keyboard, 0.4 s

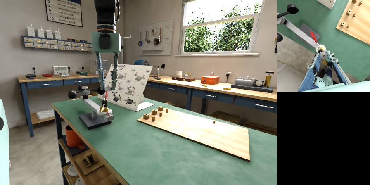R -116 91 508, 0 100 0, 100 0 3, 29. Base. Camera 294, 1 23 97, 100 -2 0

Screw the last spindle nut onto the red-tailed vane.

> a14 f18 s1 q4 x11
